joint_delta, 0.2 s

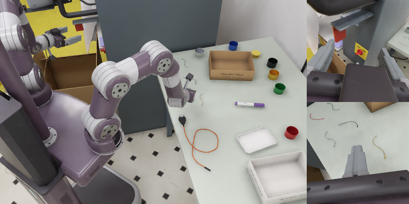R joints 20 24 52 92 140 44 9, 534 -257 89, 79 19 -59, 24 -97 1, 0. L joints 49 13 31 129 -54 -70 2, 433 357 245, 96 -6 -27, -8 -99 -7, 94. Torso joints 650. Base. Camera -290 -677 1056, 53 40 -75, 57 -82 -4

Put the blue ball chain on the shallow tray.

R542479481515471485532500 L499500500500501501500500
